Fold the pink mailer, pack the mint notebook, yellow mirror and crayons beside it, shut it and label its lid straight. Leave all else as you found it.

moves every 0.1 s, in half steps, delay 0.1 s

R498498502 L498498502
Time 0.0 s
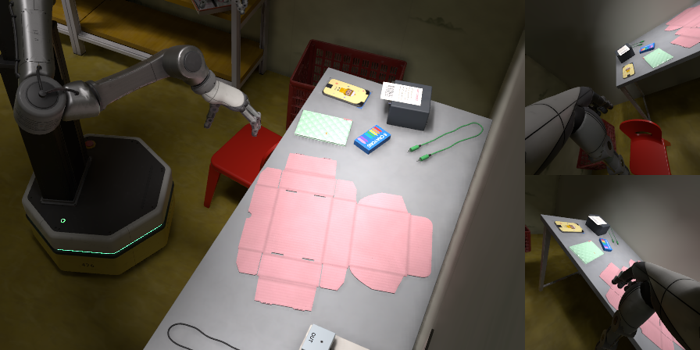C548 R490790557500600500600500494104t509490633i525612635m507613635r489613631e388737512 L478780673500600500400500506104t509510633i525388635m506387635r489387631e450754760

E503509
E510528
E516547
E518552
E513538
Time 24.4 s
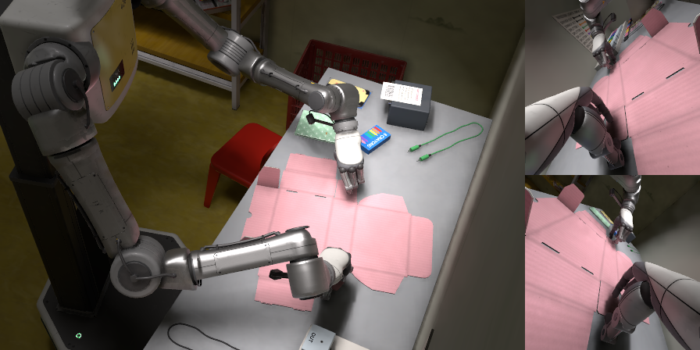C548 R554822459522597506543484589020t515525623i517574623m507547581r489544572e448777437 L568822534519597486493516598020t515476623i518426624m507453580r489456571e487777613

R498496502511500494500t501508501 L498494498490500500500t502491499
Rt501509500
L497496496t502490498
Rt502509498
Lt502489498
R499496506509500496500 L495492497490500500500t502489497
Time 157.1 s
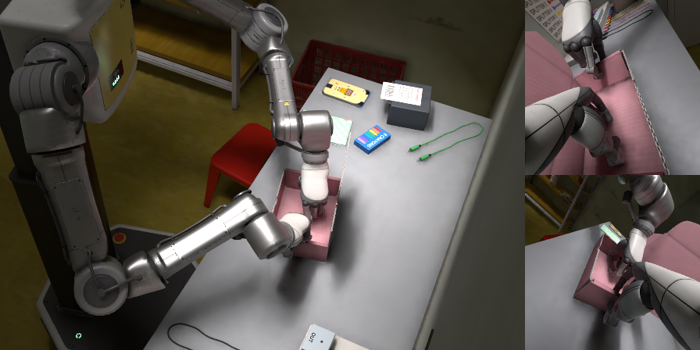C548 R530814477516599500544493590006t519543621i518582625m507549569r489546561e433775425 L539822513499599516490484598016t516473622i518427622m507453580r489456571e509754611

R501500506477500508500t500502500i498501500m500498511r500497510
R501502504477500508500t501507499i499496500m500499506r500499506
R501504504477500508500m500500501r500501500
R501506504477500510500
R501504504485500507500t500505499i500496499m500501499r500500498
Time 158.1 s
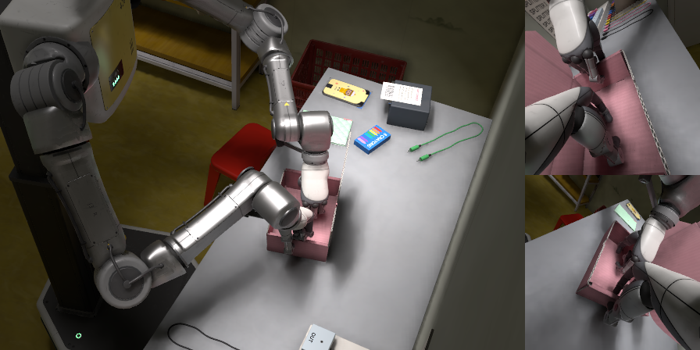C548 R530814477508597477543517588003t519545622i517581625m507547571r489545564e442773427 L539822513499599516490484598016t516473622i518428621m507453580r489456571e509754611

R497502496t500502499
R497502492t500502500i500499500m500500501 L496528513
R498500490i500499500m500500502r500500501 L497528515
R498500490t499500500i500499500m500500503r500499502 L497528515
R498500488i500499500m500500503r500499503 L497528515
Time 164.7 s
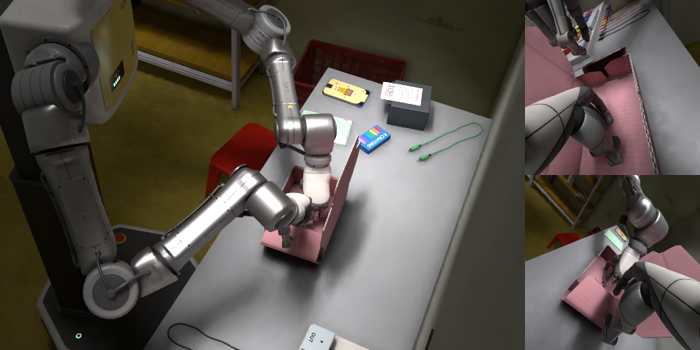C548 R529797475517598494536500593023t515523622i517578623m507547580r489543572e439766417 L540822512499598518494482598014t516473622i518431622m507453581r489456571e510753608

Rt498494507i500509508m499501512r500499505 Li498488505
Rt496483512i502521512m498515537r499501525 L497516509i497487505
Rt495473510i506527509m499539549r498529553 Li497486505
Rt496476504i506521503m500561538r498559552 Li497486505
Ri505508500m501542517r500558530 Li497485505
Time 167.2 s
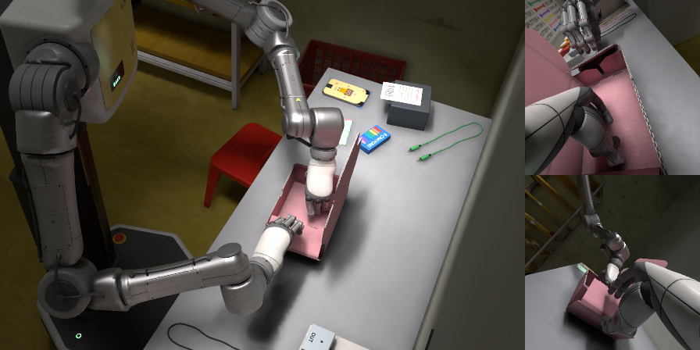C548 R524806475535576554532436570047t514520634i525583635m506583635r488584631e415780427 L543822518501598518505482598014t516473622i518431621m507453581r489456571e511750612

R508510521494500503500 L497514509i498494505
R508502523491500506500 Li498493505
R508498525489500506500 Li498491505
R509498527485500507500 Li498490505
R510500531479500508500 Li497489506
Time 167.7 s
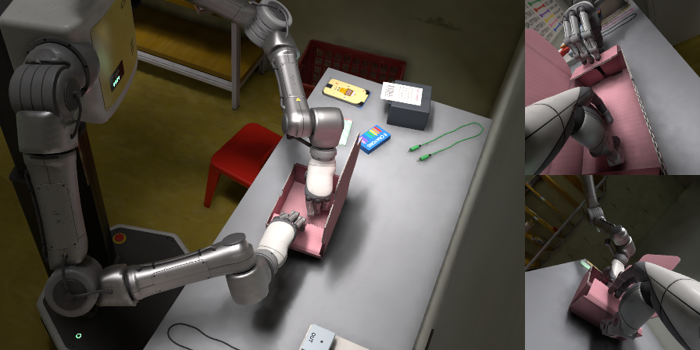C548 R526808480531582548535443575049t513518634i525584635m506584635r488584631e418780427 L543822518501598518505482598014t516473622i518431621m507453581r489456571e511750612

R512500530475500508500 Li497489506
R511504528475500510500 Li497488506
R508506521481502509500 Li497487506
R504506513489502504500 Li497486506
R501504508494500501500 Li497485506
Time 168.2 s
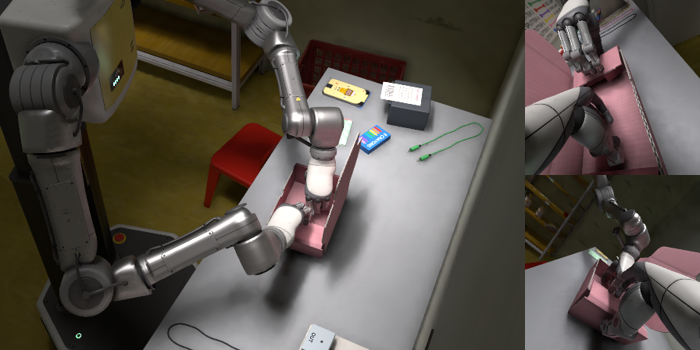C548 R528809486525591533539460583051t513518634i525584635m506585635r488584631e424778426 L543822518501598518505482598015t516473622i518430622m507453581r489456571e511750612

Li497484506
Li496483506
Ri500499500m500499501
Li496482507
R500504502498500502500t501503500i501500500m500501500r500497500
R503510506493498505500t501504501r500495500 Li496481506
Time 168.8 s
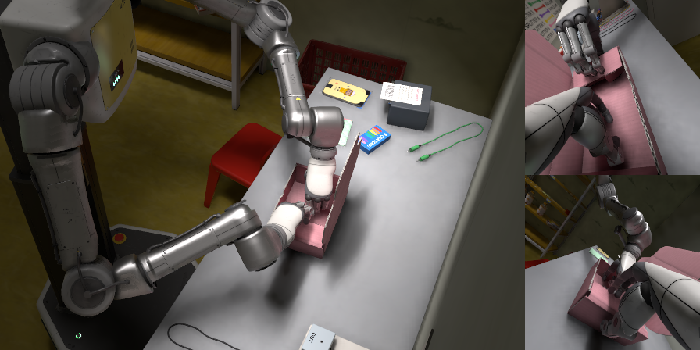C548 R528809486525592532538461584050t513518634i525584635m506584636r488584631e425778426 L543822518501598518505482598015t516473622i518429622m507453581r489456571e511750612

R506516509487498506500t500500501r500495500
R506518509485498507500t500506500i499495500m500497500 Li496481506
R505514507485500507500t500506499 Li496480506
R503512504483500507500t500507499i499495500m500496500r500499500
R502510502481500507500t500506499i500495500m500496500r500498500
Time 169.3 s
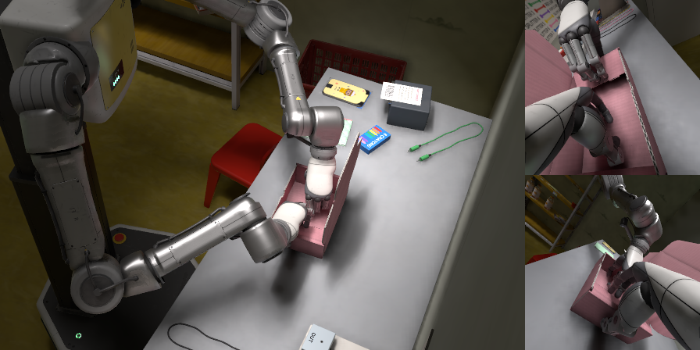C548 R529813487519596521540473588044t514522634i525582635m506583635r488579631e430778427 L543822519501598518505482598015t516473622i518429623m507453581r489456571e512750612

R502510500481500507500t500506499i500495499r500497500 Li496479506
R500508500481500509500t500507499i500494499m500497500r500497500
R500506498483500507500t499506499i499494499m500497500r500497500 Li496478506
R500506498487500506500t499505499r500497500 Li496478505
R500504498487500506500t499506499i500495499m500497499r500497500
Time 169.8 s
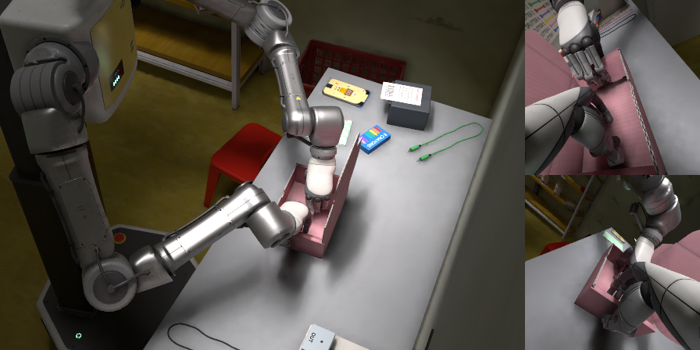C548 R529815486512599505541490591033t515529633i525577635m506578635r489575631e435776427 L543822519501598518505482598015t516473622i518429623m507453581r489456571e511750612

R500502498t498506499i500494499m500496499r500497499 Li496478505
R499502496500500500500t498506499i500494499r500497499 Li496478505
R499500494508500497500t498507499m500497500r500497499
R499500494509500496500t498508498i500494499m500497500
R497500494509500496500t497508498i500494499m500496500r500498500
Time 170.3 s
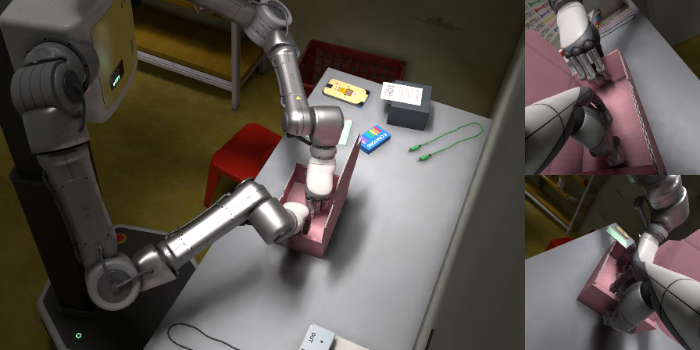C548 R529815485512599504541492591023t516533633i525572634m506574634r489572631e435776427 L543822519501598518505482598016t516473622i518428622m507453581r489456571e511750612

R499500496509500496500t497509498i499493499r500497500
R499498496509500496500t497510497i499493498m500496499r500497499 Li496478506
R497498496508500497500t497511497i499493499m500496499r500499500
R499500496506500497500t496513496i499492498m500495499r500498500
R499498496504500497500t496513496i499491498
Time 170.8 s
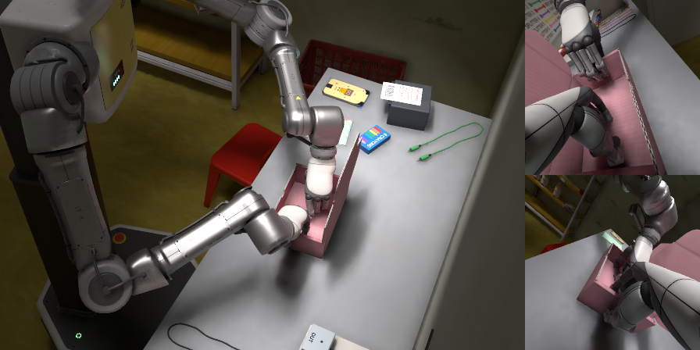C548 R528815485515598511540484590017t516537632i525569635m506570634r489571631e432776426 L543822519501598518505482598016t516473622i518428622m507453581r489456571e511750612

Rt496515495i499490497m500494498r500497499
Rt496516495i499489497m500493498r500496499
Rt496517494i499488496
Rt496518493i499487496m500492497
Rt495519493r500496499
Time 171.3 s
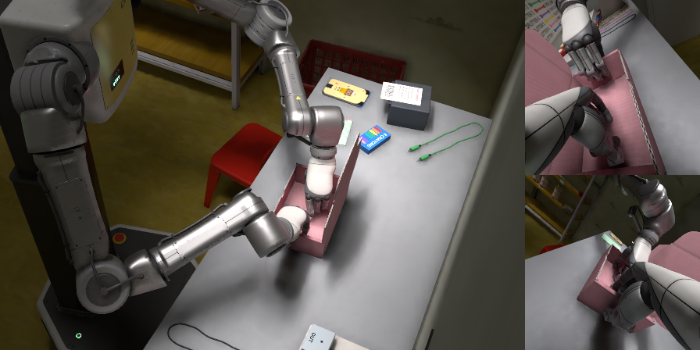C548 R528815485516598512540482590015t517537633i525568635m507569635r489570631e432776426 L543822519501598518505482598016t516473622i518428622m507453581r489456571e511750612

Rt495520493i498486496m499492497
Rt495521492m499491497r500495499
Rt495523491i498485495 Li496477506
Rt495524490i498484494m500490496r500495498
Rt495525490r500494498
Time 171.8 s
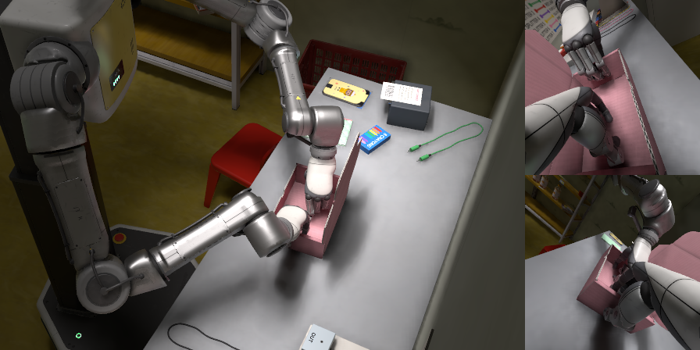C548 R528815485516598513540482590014t517538633i525567635m506568635r489569631e432776426 L543822519501598518505482598016t516473622i518428622m507453581r489456571e511750612

Rt495526489i498484494m500490496
Rt495527488i498484494
R500500498504500499500t495528488i497484494m499490496
R498500498508500497500t495529487i497484494m499490496
R497500496509500496500t495530487i497483494m499490496
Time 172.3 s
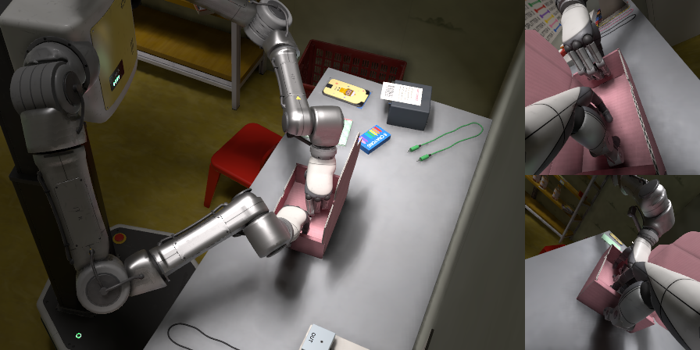C548 R528815484516598514540481590011t517539633i525565634m506566634r489568631e431776426 L543822519501598518505482598016t516473622i518428622m507453581r489456571e511750612

R499498496509502496500t494529487m500490496r500495498 Li495477505
R500498498510502498500t494529487m500490496
R500496500509500496500t493527487i499487494m500491496r500497499
R500496500509500496500t493528487i499486494
R500496500509500496500t493528487m499491496
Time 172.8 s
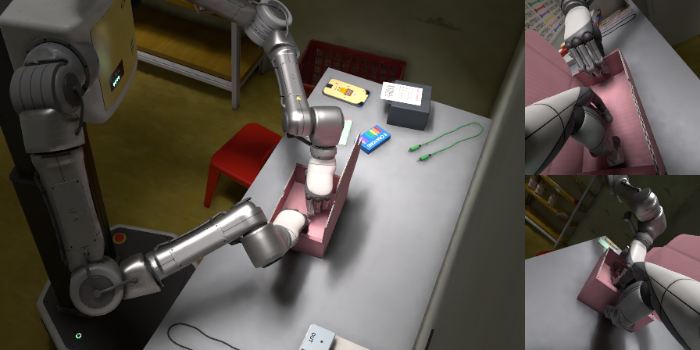C548 R528815484519596522539472588004t517541632i525561634m507563634r488566630e428777425 L543822519501598518505482598016t516473622i518427622m507453581r489456571e511750612

Rt492528487
Rt492528487i497487495
Rt492528487
Rt492528487 Li496478506
Rt492528487i498487494
Rt492528487 Li496479506
R500496502498502500500t492528487r500496499
R501498504492500503500t492528487
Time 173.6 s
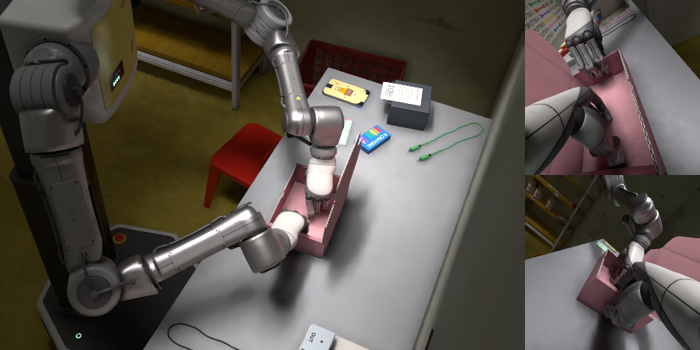C548 R528815484520595525539469587004t517541632i525561634m506563634r488566630e428777425 L543822519501598518505482598016t516473622i518427622m507453581r489456571e511750612

R501500504489500504500t492528487
R501500504487500504500t492528487r500496499
R501502506485500505500t492528487
R501504506485500507500t492528487i498488495
R501504504485502507500t493529487r500496499
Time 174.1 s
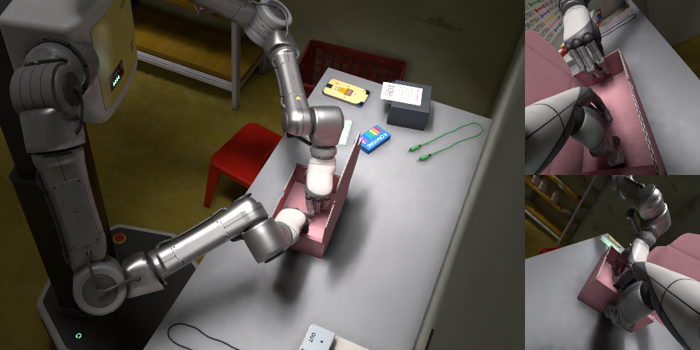C548 R528815484516598514540481590004t517541632i525560634m506562634r488565630e432776425 L543822519501598518505482598016t516473622i518427622m507453581r489456571e511750612

R501506504483502507500t492529486
R501508504485500505500t492529486 Li496480506
Rt492529486
Rt492529486r501496499
Rt492529486
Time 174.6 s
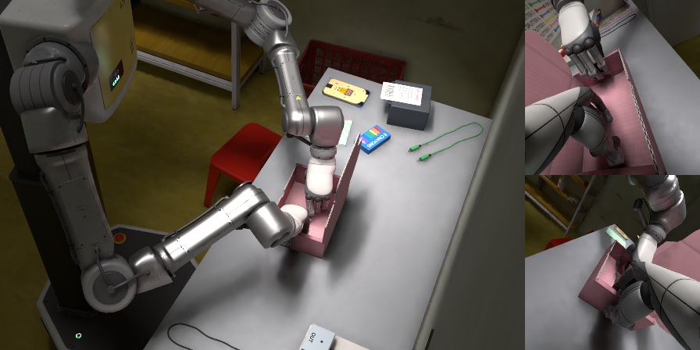C548 R528815484513599503540492591004t517541632i525560634m506562633r488564630e435775426 L543822519501598518505482598016t516473622i518427622m507453581r489456571e511750612

Rt492529486
Rt492529486
Rt492529486
Rt496519492i499493497m500495498r500497499
R500504502t498505499i500498500m500499500r500499500
R500502502t500499500i500501500m500501500r500501500 Li496481506
R500500502500500500500
R500496500t500500499i500501500m500501500r500502500
R500490500i500501500m500502500
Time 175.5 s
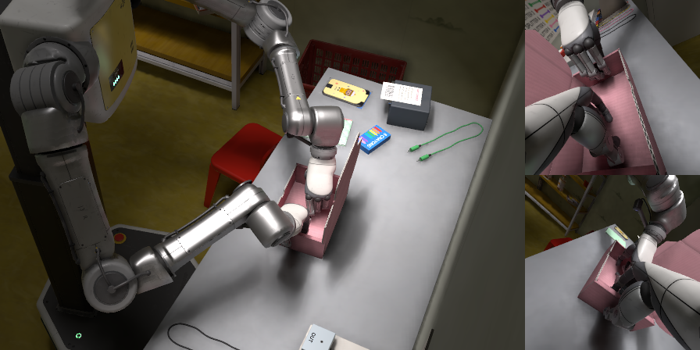C548 R529815484513599503540492591009t516538633i525561634m506563633r489564630e435775426 L543822519501598518505482598016t516473622i518427622m507453581r489456571e511750612

R500486502t500499499i500504500m500504500r500504500 L499508504
R501484504t499492501i500509501m500508501r500508500 L499476508
R500480502t498487501i500513501m500512501r500511501 L499444508502498500500
R498464502t498486501i500512501m500511501r500510501 L500422510i498494501
R496450501t499492500e509492494 L499416514500496500500i502513497
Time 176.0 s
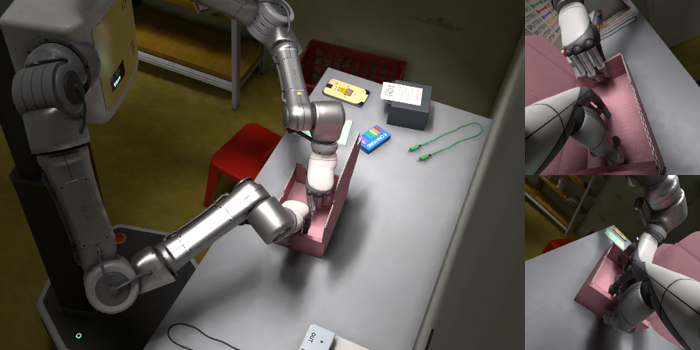C548 R529811485513599503540492591030t515527634i525573635m506574634r489575631e436774424 L543814520500598519504481598025t516473622i515409628m507453581r489456571e514746616

R494444503t500498500m500503501 L497422527494490501500i503516496
R492442499 L495432540488486502500i502512496e496474560
R482438491500504498500i500501500 L494442556483480505500i501505498
R466440480502512498500 L492450567479476506500
R446454469502522498500r499500500 L490458567479476506500i500501500
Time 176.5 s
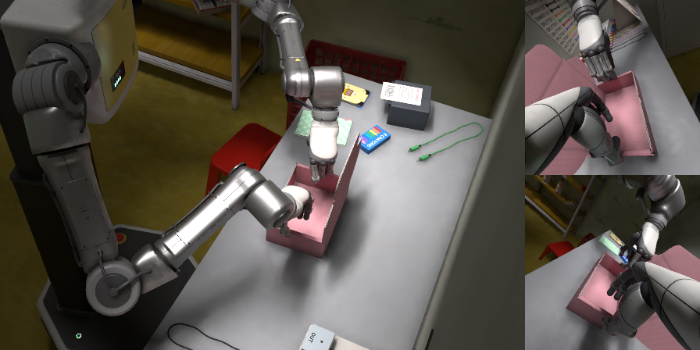C548 R527796483514599503542491590039t514523634i525578635m506579635r489579631e435771420 L543796529497600509492491599017t516473622i517425624m507453581r489456571e510740634

R432468461501532496500 L490464557483480505500
R427474456503536495500 L492476536489486504500
R429476456503534495500e406514498 L495490517
R436480459501532496500 L499498504498498500500
R445484465502528498500
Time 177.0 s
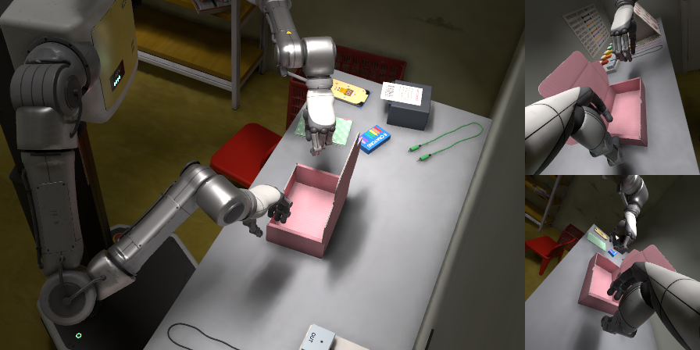C548 R510787473519598501565487575039t514523634i525579635m506579635r488579632e410773417 L541790539494600497479501598017t516473622i517426624m507453581r489456571e504740645

R464488478500520500500
R480494491500510500500
R493498497
hold
hold
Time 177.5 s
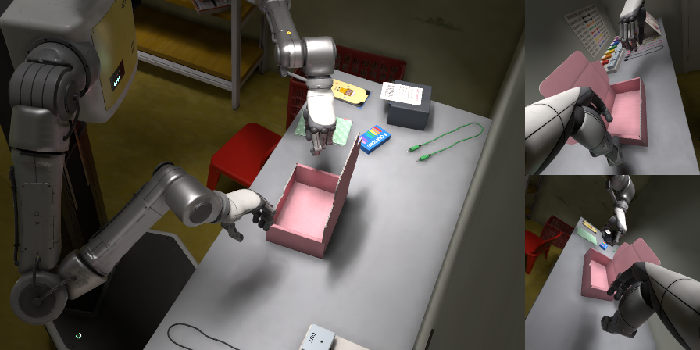C548 R503785468520598499574485566039t514523634i525579635m506579635r488579632e404774418 L541790539494600497479502598017t516473622i517426624m507453581r489456571e504740645

L498498500
hold
hold
L496498503
R498500498 L495496505
hold
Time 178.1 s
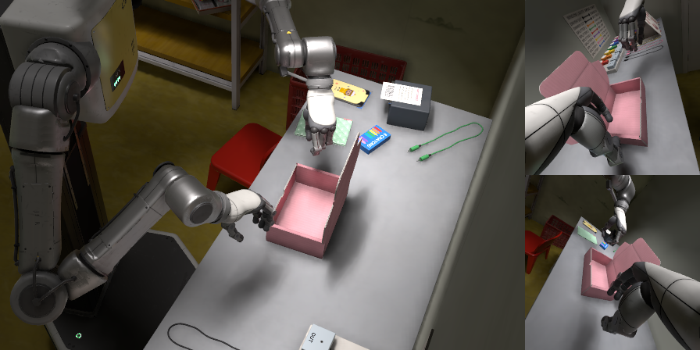C548 R503785468520598499574486566039t514523634i525579635m506579635r488579632e403774418 L541790539494600497479502598017t516473622i517426624m507453581r489456571e504740645

hold
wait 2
Lt499505504i499490502m500498504r500500501
Lt495523510i500471503m498486524r499499514
Lt492543507i503449496m498450540r497474542
Lt492555492i505452490m499423530r496426544
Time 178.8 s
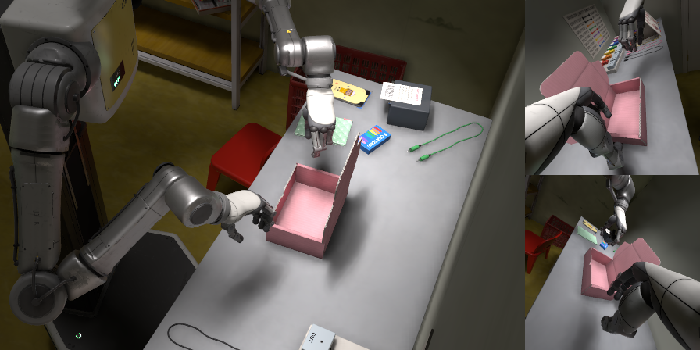C548 R503785468520598499574486566039t514523634i525579635m506579635r488579632e403774418 L541789539494600497479502598064t511496633i517394627m505436609r488453592e504740645

Lt495543483i508464485m502427507r497411521
Li505482490r502436497
Li503492495m501480492r504475491
Lm500490495r503487492
Lt500503496
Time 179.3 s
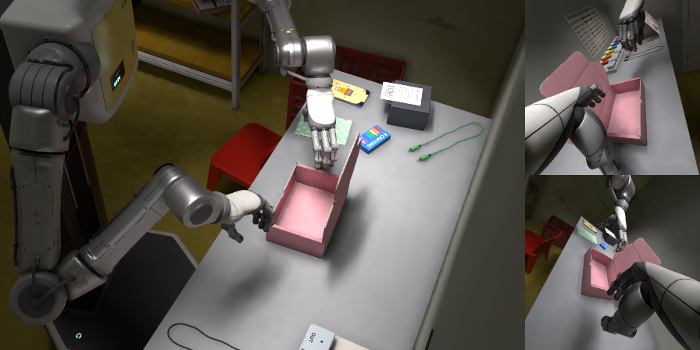C548 R503785468520598499574486566039t514523634i525579635m506579635r488579632e403774418 L541789539494600497479502598104t506538617i525358612m506359614r489362612e504740645

Lt500502498
hold
R496494501 L498494502t500501499
R496480501e502484502 L498480502e502482498
R498464502e505468503 L498462500e502464498
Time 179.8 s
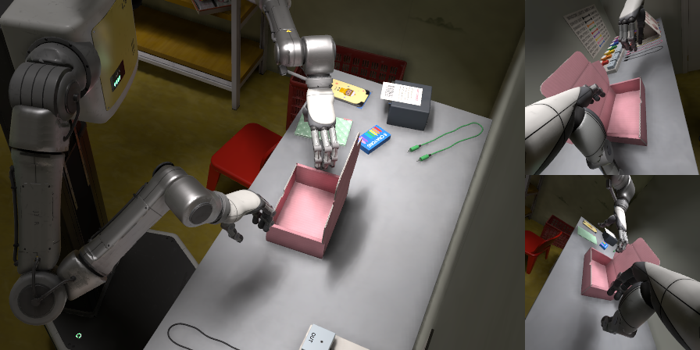C548 R503783468520598499574486566039t514523634i525579635m506579635r488579632e403773418 L541788539494600497479501598104t506539615i525358612m506357612r489357608e504738646

R498452502e506456501 L496450501e504454497
R498448500e509454496 L496448501e504454497
R498450500e508456497 L498450500e504454497
R498458500e504458499 L498458500e502458498
R498472500e497464507 L498472500e499466496
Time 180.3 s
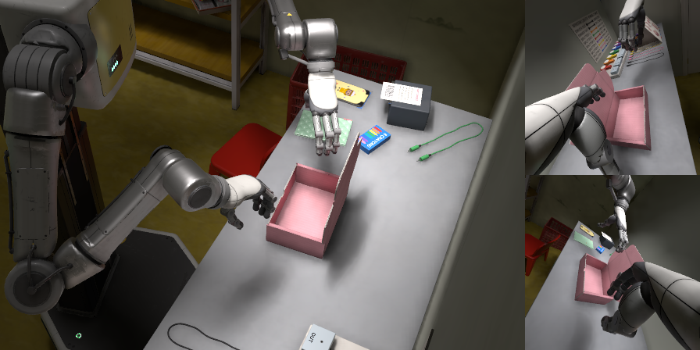C548 R503771468520598499574486566039t514523634i525579635m506579635r488579632e404761417 L541775539494600497479502598104t506539615i525358612m506357612r489357608e505726646

Re497482507
hold
hold
hold
L498498502
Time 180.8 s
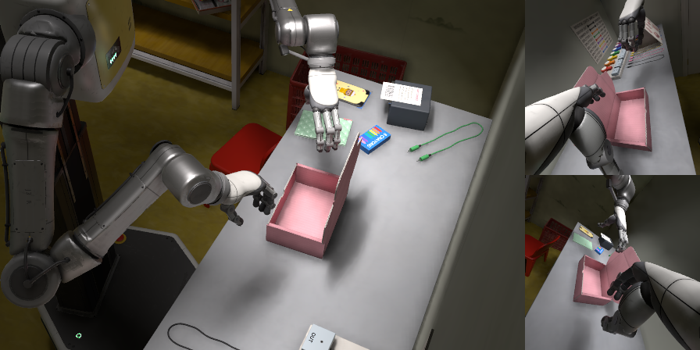C548 R503770468520598499574486566039t514523634i525579635m506579635r488579632e403759418 L541774539494600497479502598104t506539615i525358612m506357612r489357608e504724645

B500503499
B500513492
B500527481
B501541471
B501552465
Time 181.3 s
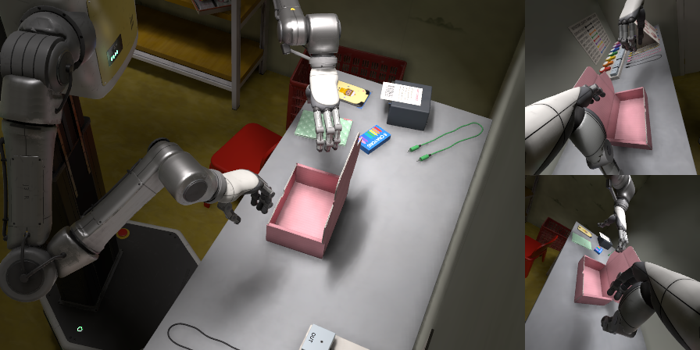C548 R501770472520598499577485562039t514523634i525579635m506579635r488579632e399759428 L542774541494600498484501599104t506539615i525358612m506357612r489357608e511724651

B501556462
B501554463
B501545468
B501532477
B500516489
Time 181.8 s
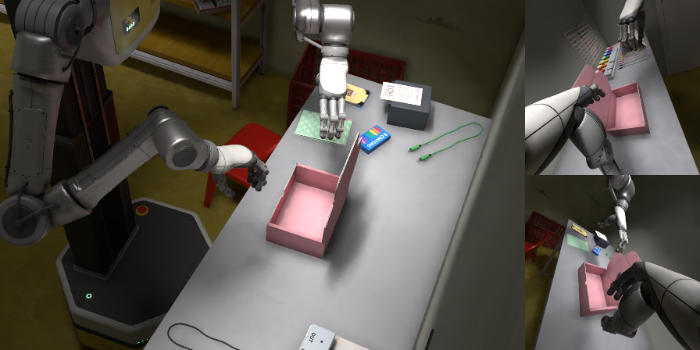C548 R498769487519598495584486553039t514523634i525579635m506579635r488579632e391759453 L547774551494600498496502600104t506539615i525358612m506357612r489357608e529724660

hold
hold
hold
hold
hold
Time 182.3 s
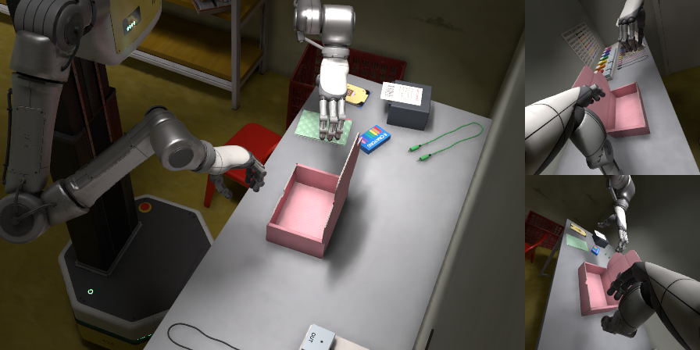C548 R497770486519598496584485552039t514523634i525579635m506579635r488579632e391759454 L547774549494600498497501600104t506539615i525358612m506357612r489357608e529724661

hold
L498498501
hold
hold
hold
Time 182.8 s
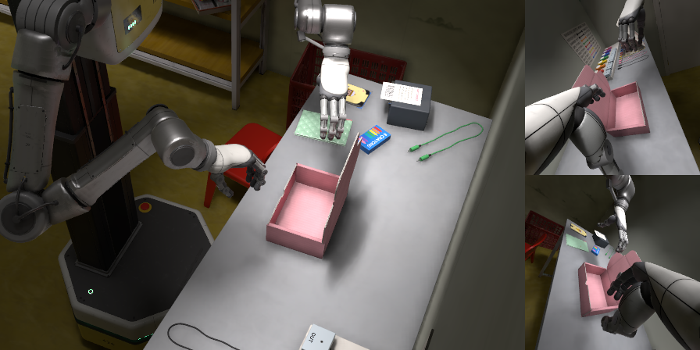C548 R498770486519598496584486552039t514523634i525579635m506579635r488579632e391759454 L547774550494600498496502600104t506539615i525358612m506357612r489357608e529724661

R489498474 L497534533497504503500t500499500i500503503m500503503r500503503
R479498448 L498568565493510505500t500496502i500506506m500507506r500506506
R472498436 L500578583493514505500t501493506i500509509m500510509r500509509
R474498439 L504568586497516503500t501491508i500511509m500511509r500510509
R484498461 L510554592501520504500t501488509i500511509m500511509r500511509
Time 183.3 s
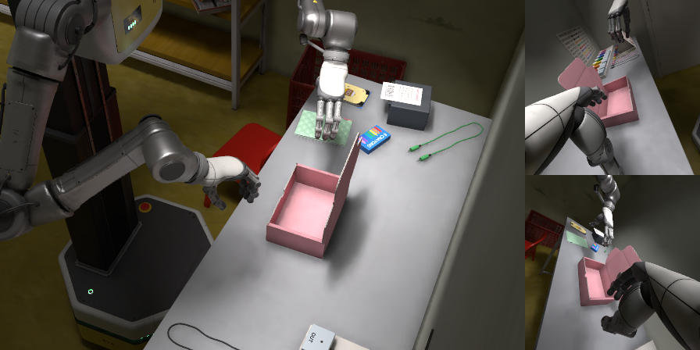C548 R493770474519598496584485552039t514523634i525579635m506579635r488579632e381751449 L547789565491599495506505600104t506532621i525367621m506367622r489366617e523725672

L519540598503524501500t501489506i500511508m500511508r500511508
L521530599504526501500t501491504i500505504m500505504r500505504
L520522589506526500500i500503502r500505503
R498498501 L512512562506518500500t498500500i500505502m500502500
L505504532504510501500t499507497i500502501m500501501r500501501
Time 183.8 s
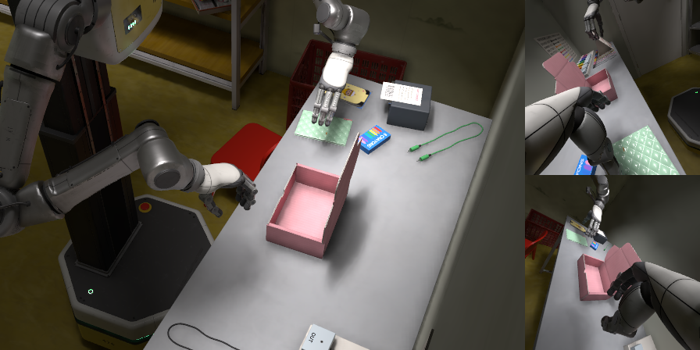C548 R493770472519598496584486552039t514523634i525579635m506579635r488579632e381750448 L552797587490599500526503596104t508520628i525378629m506377629r489377626e520720680

Lt500502498m500502501r500500501
Lt500499499m500501501
L498498501t501497501
Lt500494503i500504502m500502501
L499504503t500499500i500500501m500500501
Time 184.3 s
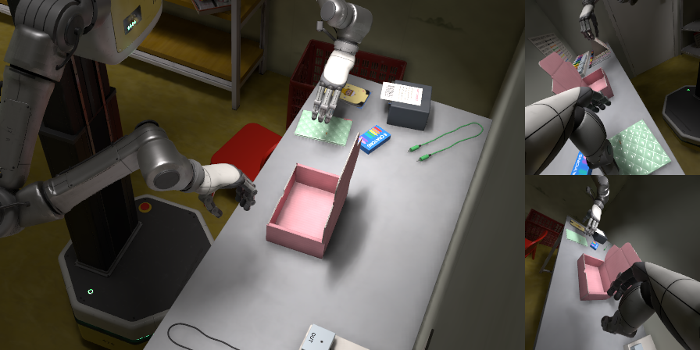C548 R493770472519598496584486552039t514523634i525579635m506579635r488579632e381750448 L552797589490599502528501596104t508520628i525379630m506379630r489377626e521720680

L499524503t499497501i500502501m500501500
L501548504t499489503i500506502m500504501
L502560506t500500499i500499499m500499500
L504562505t500503498
L504562505
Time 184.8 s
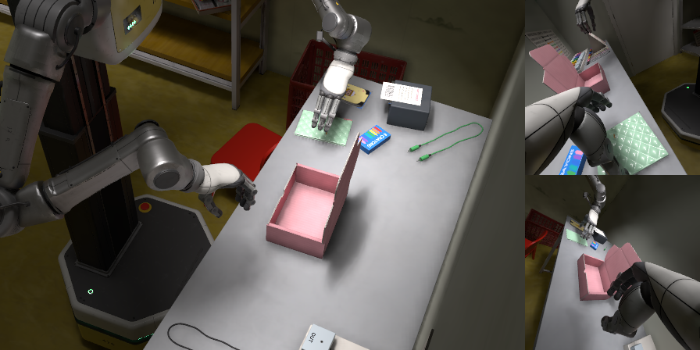C548 R493770472519598496584486552039t514523634i525579635m506579635r488579632e381750448 L553809590489599502528502596104t508516628i525380630m506379631r489377627e519727676

L503560508
L499544504t500501500
L499526503
L498520501
L498518501
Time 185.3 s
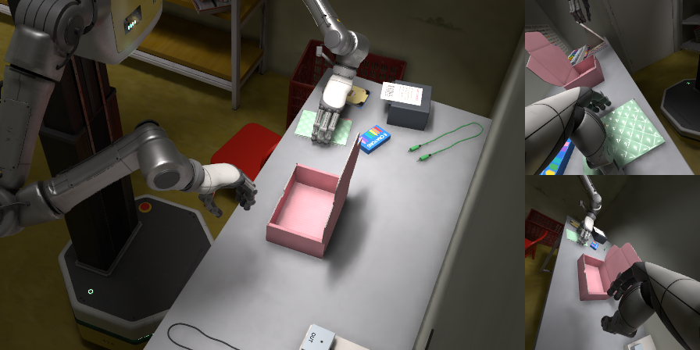C548 R493770472519598496584486552039t514523634i525579635m506579635r488579632e381750448 L554820590489599502528502596104t508519628i525379630m506378631r489377627e518733673

L498510501
hold
L496500501502498499500
hold
hold
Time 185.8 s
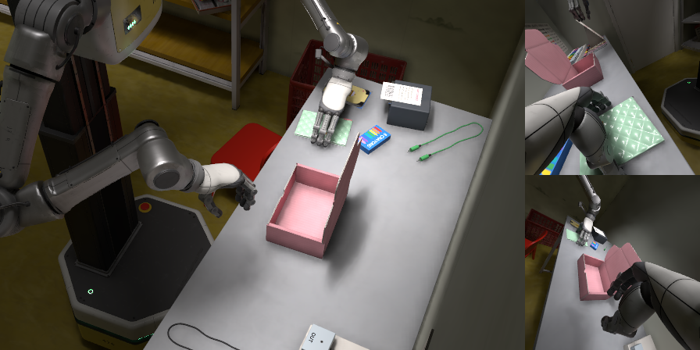C548 R493770472519598496584486552039t514523634i525579635m506579635r488579632e381750448 L553821590490599501527501596104t508519628i525379630m506378630r489377627e518733673

Lt500499501i500501501m500503501r500504502
Lt500495503i500504503m500506503r500507504
Li500505503
Lt500495502i500507503m500506503r500506503
Lt500496502i500506503m500507503r500506501
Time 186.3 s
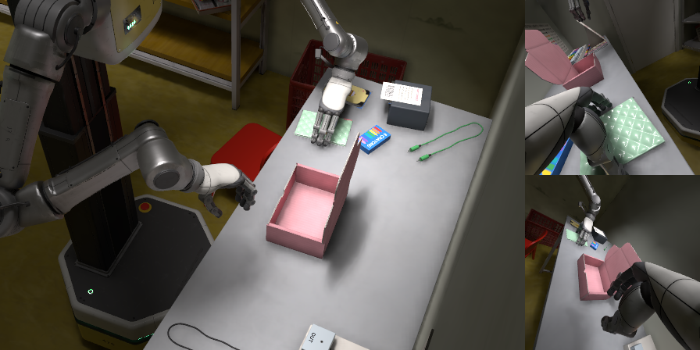C548 R492770472519598496584486552039t514523634i525579635m506579635r488579632e381750448 L553821590490599501527502596104t508515630i525384633m506379632r489385631e518733673

L499504503m500507503r500506501
Lt500497502i500504502m500508503r499505500
Lt500496502i500505501r499505500
Lt501495502i500504500m500509502r500505500
Lt500498501i500501500r501500500
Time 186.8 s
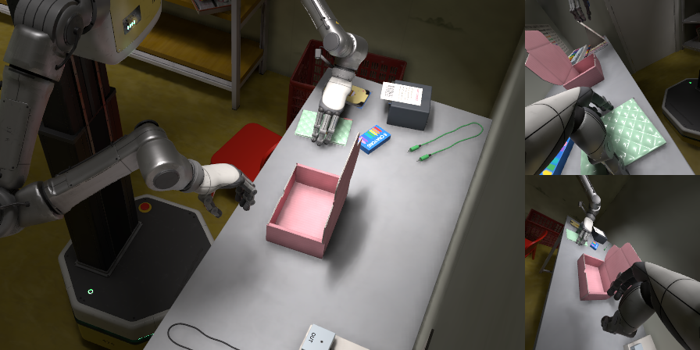C548 R492770472519598496584486552039t514523634i525579635m506579635r488579632e381750448 L553821590490599501527502596104t508513632i525391635m507381633r488392631e518733673

Li500498500r500499500
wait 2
Li500499500
hold
Lt500493502i500501500m500504501
Lt500485504i500505502m500507501r500501501
